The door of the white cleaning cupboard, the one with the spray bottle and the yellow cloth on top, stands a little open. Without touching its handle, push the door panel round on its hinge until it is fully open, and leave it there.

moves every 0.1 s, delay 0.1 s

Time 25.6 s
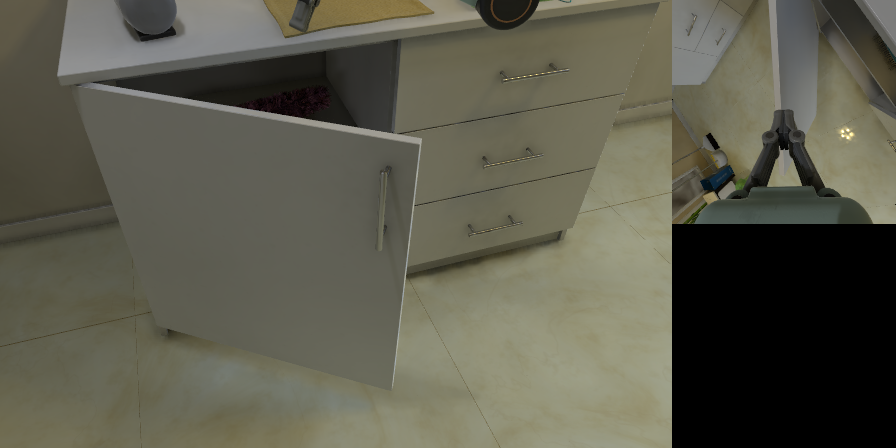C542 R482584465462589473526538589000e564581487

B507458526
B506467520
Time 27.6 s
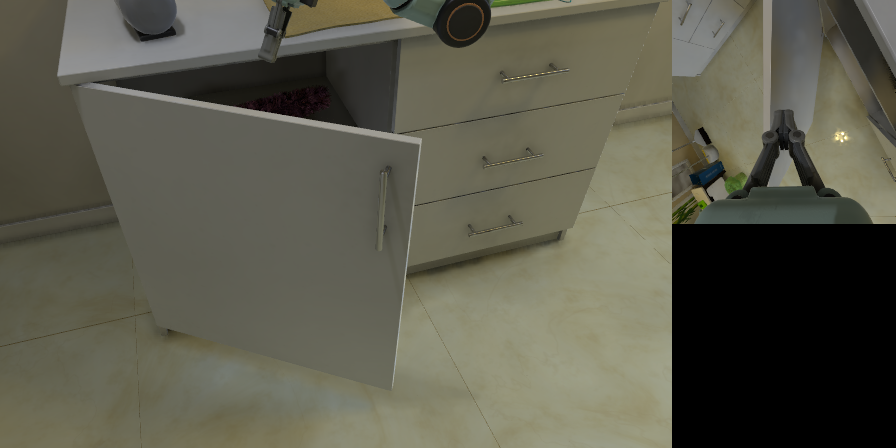C542 R472600467464589470519538590000e553595496

R500519500e500520500
R500520500e500520500
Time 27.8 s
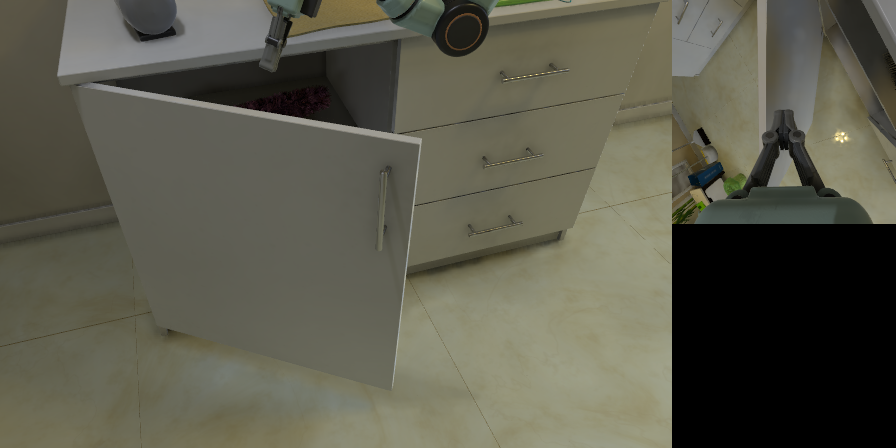C542 R472605467464589470519538590000e552601496

R500519500e500520500
R500520500e500520500
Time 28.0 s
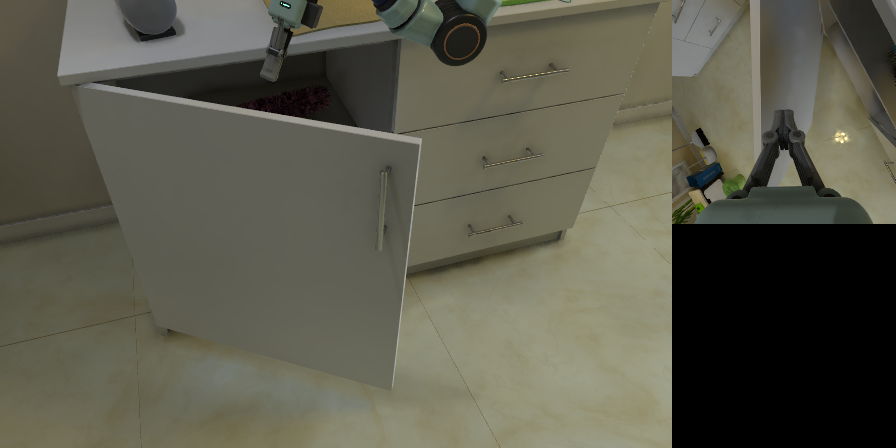C542 R472610467464589470519538590000e552606496

R500520500e500520500
R500520500e500521500
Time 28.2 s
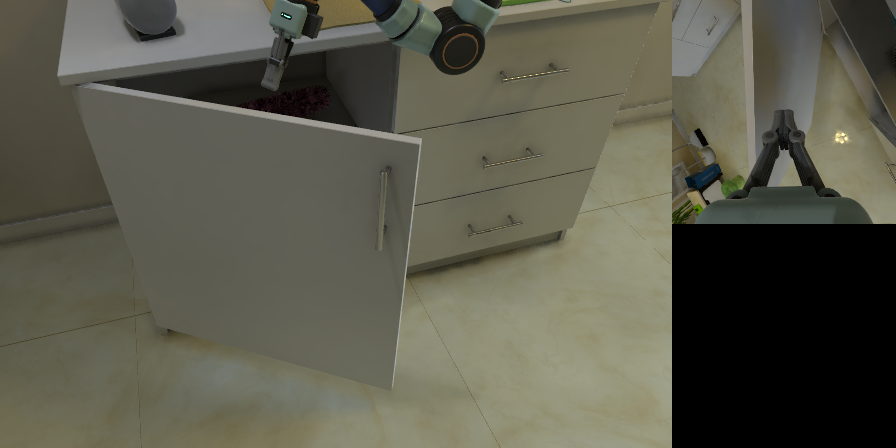C542 R472614467464589470519538590000e552610496

R500520500e500521500
R500519500e500520500
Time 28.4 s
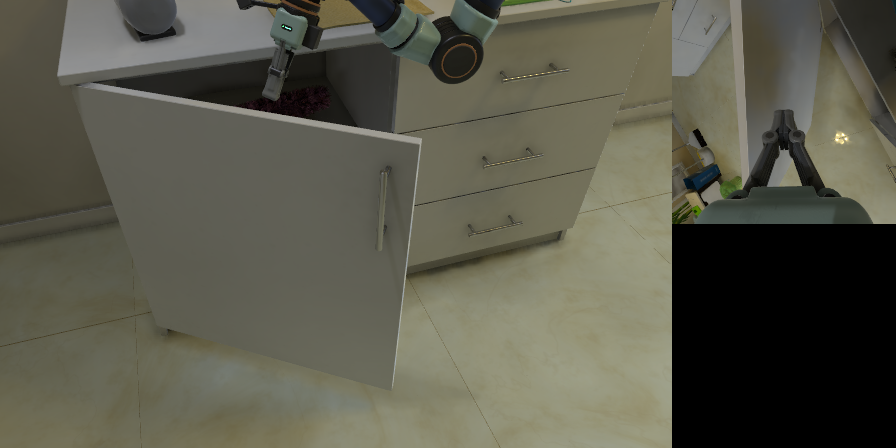C542 R472619467464589470519538590000e552615496

R500520500e500520500
R500520500e500520500
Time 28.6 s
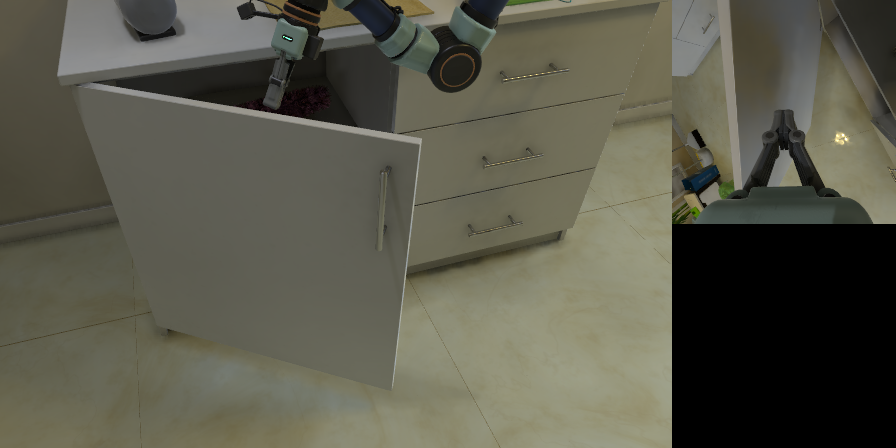C542 R472623467464588470519538590000e552619496

R500518500e499520500
R500514500e497519499
